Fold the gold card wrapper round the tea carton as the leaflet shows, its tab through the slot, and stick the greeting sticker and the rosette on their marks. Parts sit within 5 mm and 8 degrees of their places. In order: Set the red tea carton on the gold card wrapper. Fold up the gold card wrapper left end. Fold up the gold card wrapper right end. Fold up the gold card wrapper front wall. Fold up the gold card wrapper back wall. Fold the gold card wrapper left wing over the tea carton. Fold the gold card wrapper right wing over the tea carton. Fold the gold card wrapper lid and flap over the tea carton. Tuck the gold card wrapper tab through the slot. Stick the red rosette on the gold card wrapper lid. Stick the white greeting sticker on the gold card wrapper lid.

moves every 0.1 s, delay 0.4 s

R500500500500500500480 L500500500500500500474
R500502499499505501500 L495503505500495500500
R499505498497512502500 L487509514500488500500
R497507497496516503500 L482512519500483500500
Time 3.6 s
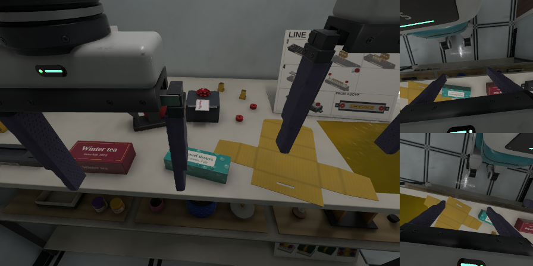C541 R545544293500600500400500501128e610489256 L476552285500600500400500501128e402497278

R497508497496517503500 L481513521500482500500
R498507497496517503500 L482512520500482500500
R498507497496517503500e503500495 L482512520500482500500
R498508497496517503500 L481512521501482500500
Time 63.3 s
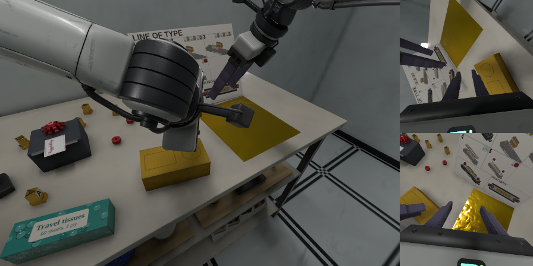C541 R515561368461587531563500577086e583497284 L497567337510571570490571430033e421492284

B500500511
B500500523
R498500500 L499500501 B500500536
B500500547
L498500500 B500500556
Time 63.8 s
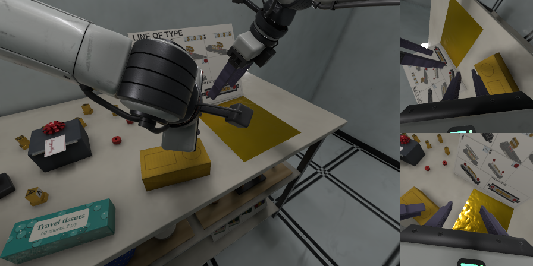C541 R515561368461587532563500577086e583497284 L497567337510571570490571430033e421492284

B500500563
R499500500 B500500569
B500500574
B500500576
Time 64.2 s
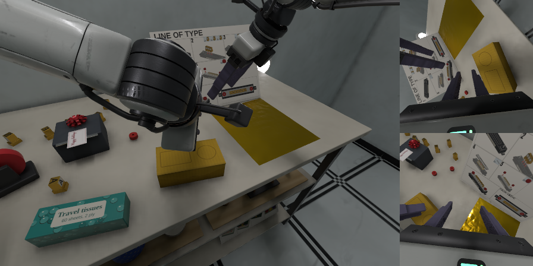C541 R515561368461587532563500577086e583497284 L497567337510571570490571430033e420492284

B500500575
B500500573
B500500569
B500500563
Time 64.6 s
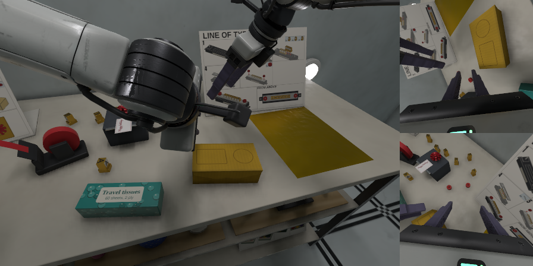C541 R515561368461587532563500577086e583497284 L497567337510571570490571430033e420492283

B500500554
B500500545
L501500500 B500500534
R501500500 B500500522
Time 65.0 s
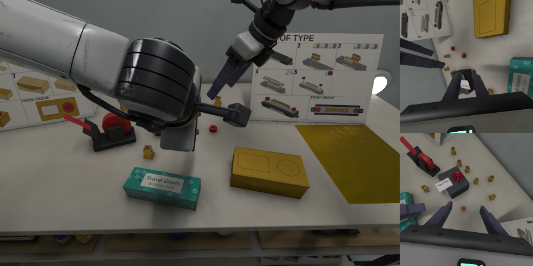C541 R515561368461587531563500577086e583497284 L497567337511571570490571430033e420492283

R502500500 B500500510
L502500500
hold
L500500500
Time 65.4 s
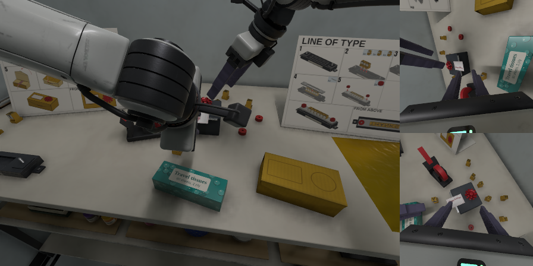C541 R515561368461587532563500577086e583496284 L497567337511571570490571430033e420492283

R500500499
hold
hold
R494502520
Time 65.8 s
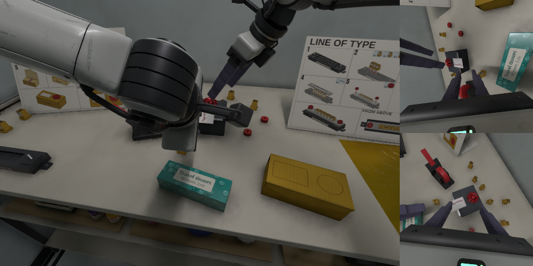C541 R515561368461587532563500577086e583497284 L497567337510571570490571430033e421492284

R488505538500501500492
R486518533
R488528520
R491530512
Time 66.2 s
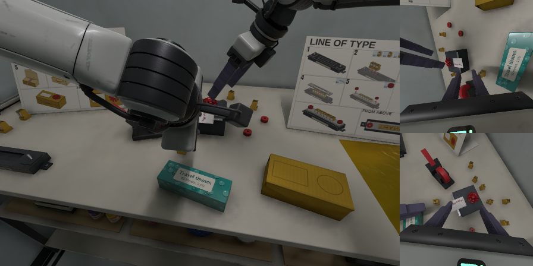C541 R515561368461587532563500577086e584496284 L497567337510571570490571430033e420492284

R492528508
R494523505
R496519503
R498511502
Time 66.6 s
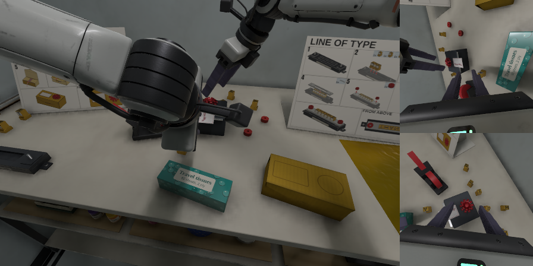C541 R510568380461587531564501577078e572506293 L497567337510571570490571430033e421492284

hold
hold
R500499500500500500472
hold
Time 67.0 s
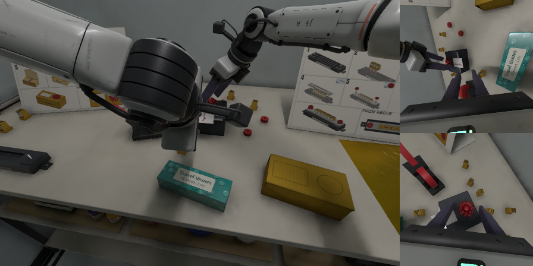C541 R507578383461587532564500577078e570512296 L497567337510571570490571430033e421492284

hold
hold
hold
hold
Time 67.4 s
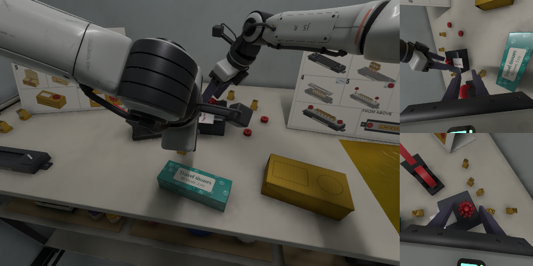C541 R507579383461587532564500577078e570513296 L497567337510571570490571430033e420492284

hold
hold
R500486500500494500500 L511500521
R501472499500488500500 L521500539
R507467493500486500500 L515501529
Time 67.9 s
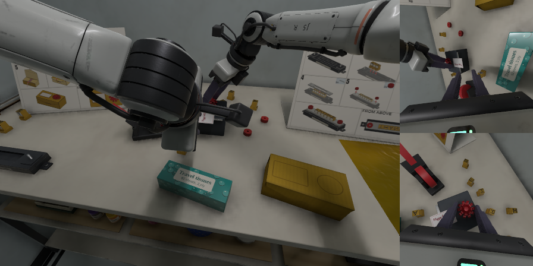C541 R507579383461587532564500577053e569513296 L497567337510571570490571430033e420492284

R513470483500485500500 L505500509501501500500
R522480471500486500500e531485488 L500499500501501500500
R530495462499487500500e546485481
R534503459499487500500
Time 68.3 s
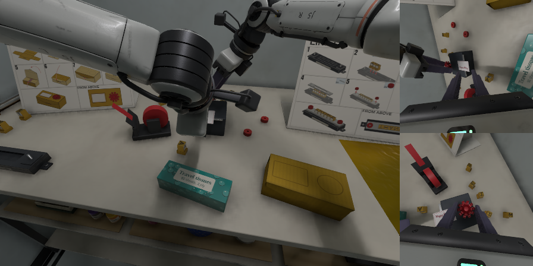C541 R507571382458587527555500584053e569513296 L503567347510571569490570429033e425494286

R534503458500487500500
R534503457499487500500
R534503457499487500500
R534504458499487500500
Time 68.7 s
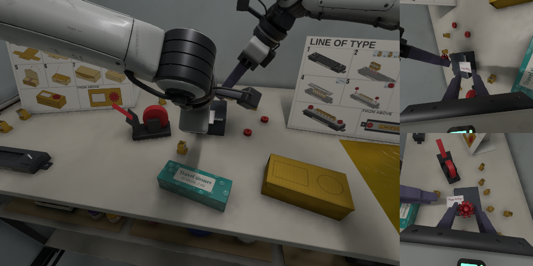C541 R518565369453587518536500593053e581507291 L503567348511571570489571430033e426495287

R534503458499487500500e533504474
R534503458499487499500
R534503457499487499500
R534504457498487500500
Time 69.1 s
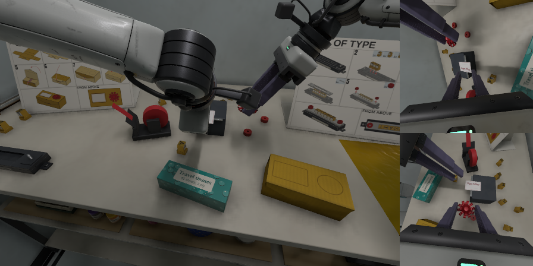C541 R533566350450586510517499598053e602507280 L503567348511571570489571430033e426495287

R535503457499487500500
R535503457499487499500
R534503457499487499500e520513471
R534504458499487499500e517513472
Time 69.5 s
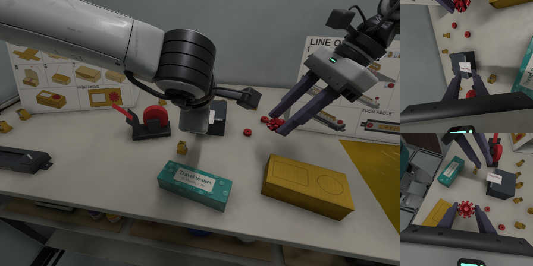C541 R548567332450586500498499600053e617510268 L503567348511571570489571430033e426495287

R532504461499488500500e515515473
R520502475498492500500
R507501491
hold
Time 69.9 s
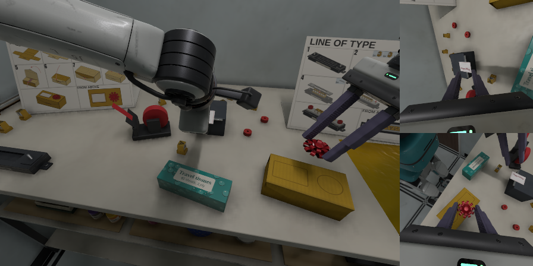C541 R563568313451587490479499598053e628517254 L503567348511571570489571430033e426495287

hold
L502510506500500500497
L503521512
L503523515
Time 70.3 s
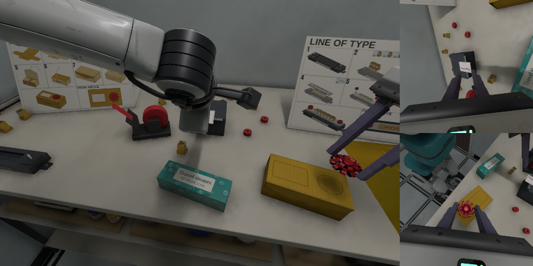C541 R570568305452586485470500595053e632521246 L503567348511571570489571430033e426495287

L502519515e507510507
L502515513500500500496
L502513512
L502510510
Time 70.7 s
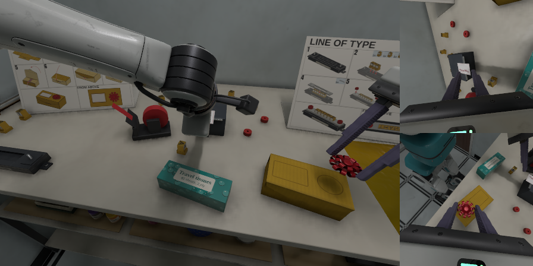C541 R570569305452586485470500595053e632521247 L504573351510571570489570430030e427498290

L501508508
L500504504
L500502501
hold
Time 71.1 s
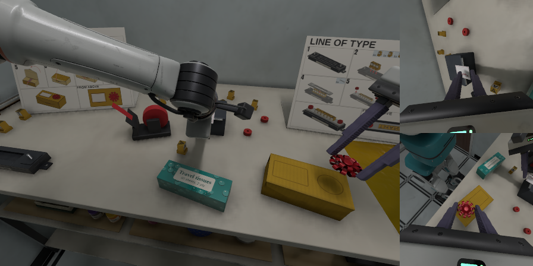C541 R570568305452586485470500595053e632521247 L505579357510571570489570430026e430502293

L500500500500500500497
hold
hold
L500500500500500500497
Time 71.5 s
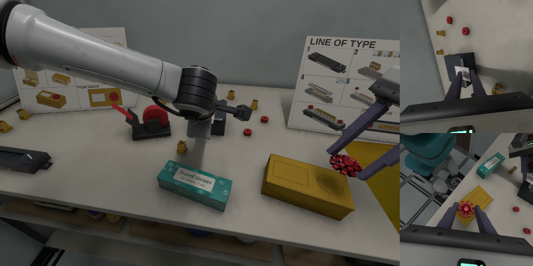C541 R570568305452586485470500595053e632521247 L505581358510571570489570430026e431504294

L500500500500500500497
L500500500500500500497
L500500500500500500497
L500500500500500500497
L500500501500500500497
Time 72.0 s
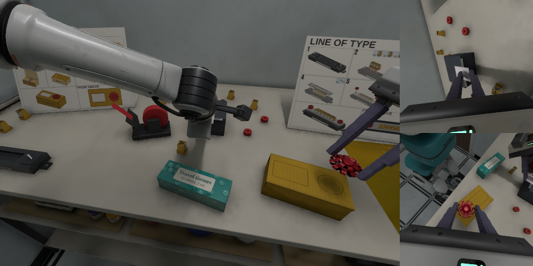C541 R570568305452586485470500595053e632521247 L505581358510571570489570430021e431504294

L500500501500500500497
L500500501501500500497
L500500502501500500497
L500500502500500500497
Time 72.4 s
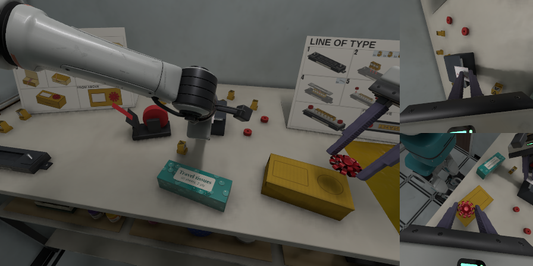C541 R570568305452586485470500595053e632521247 L505581358510571570489570430016e431504294

hold
L500500503500499500497
hold
L500506501499500500500
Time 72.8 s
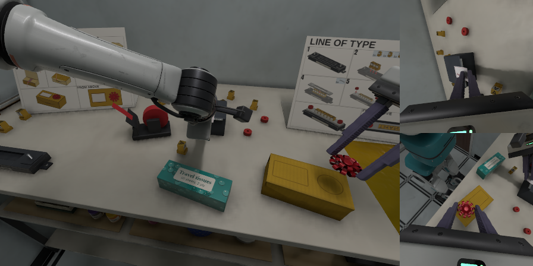C541 R570568305452586485470500595053e632521247 L505581358510571570489571430010e431504294

hold
hold
hold
L500489500501507498500
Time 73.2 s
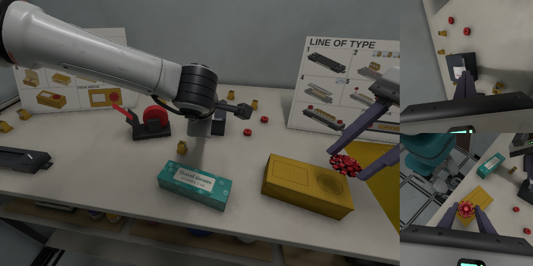C541 R570568305452586485470500595053e632521247 L505579359510570570490571430001e431503294

L500477500502515496500
L500467499503518495500
L501462499503518496500e465491484
L505458497502519496500e470490483
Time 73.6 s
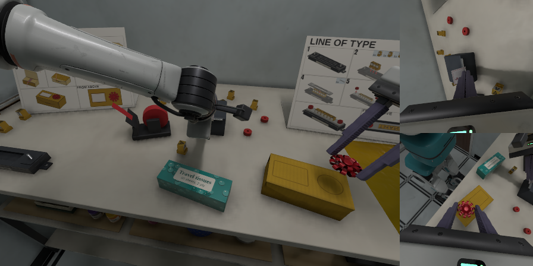C541 R570568305452586485470500595053e632521247 L505580359511571570489571430000e431504294

L508456494502519495500
L510457493502518495500
L512460492503518496500
L517468491503518496500
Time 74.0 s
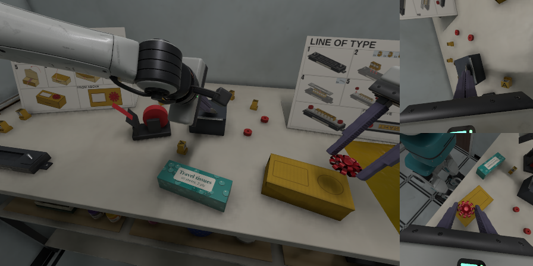C541 R570568305452586485470500595053e632521247 L505568358532567567477574437000e416501288

L523479490503518495500
L530492489502518495500
L535502487502518496500
L539509486503518496500
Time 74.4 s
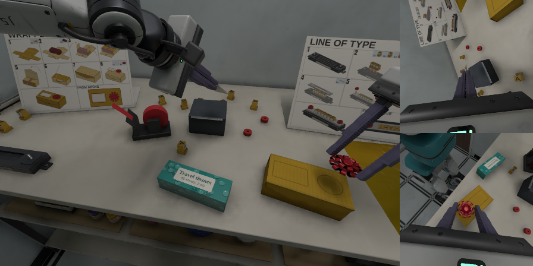C541 R570569305452586484470500595053e632521247 L509549355554562557466578447000e406500283

L541513486503518495500
L542515485503518495500
L542515485503518495500
L538515485503518495500
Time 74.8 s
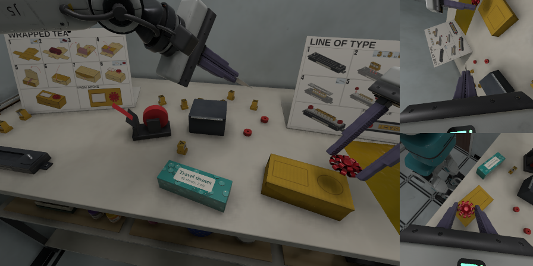C541 R570569305452586485470500595053e632521247 L522544350571556542459582460000e406508288

L532516485503518495500
L522517484503518495500
L511518482503518495500
L498519482503518495500
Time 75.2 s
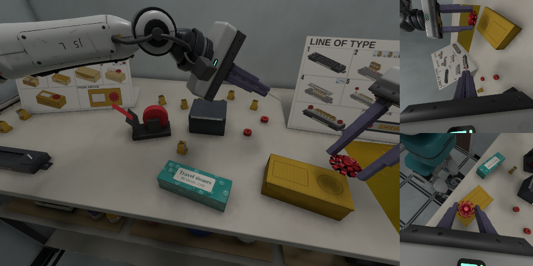C541 R570569305452587485470500595053e632521247 L540550344584549523456586476000e415523297

L488520481503518496500
L477521480502518496500e492527495
L469522479502518495500
L465522479503518495500
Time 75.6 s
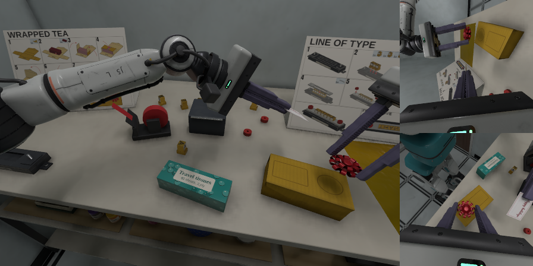C541 R570569305452586485470500595053e632521247 L550558336590543500458590491000e424541301

L467521480503517496500
L480513487501511498500
L493505495
hold
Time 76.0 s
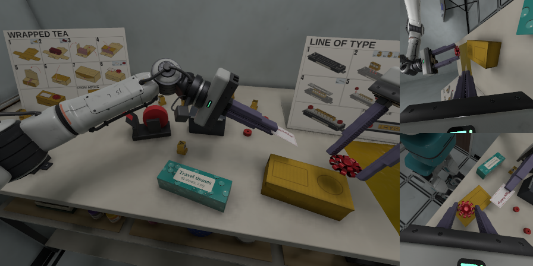C541 R570569305452586485470500595053e632521247 L541567328590537477463593505000e421554299

hold
hold
hold
hold
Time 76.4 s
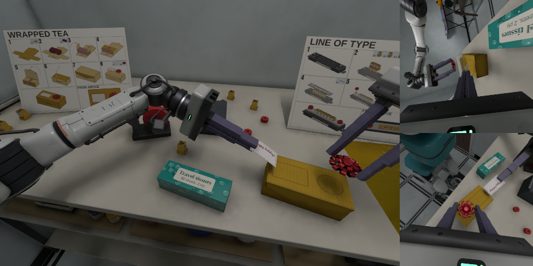C541 R570569305452586485470500595053e632521247 L532573322587533463469594513000e418560297

L501501501
hold
hold
hold
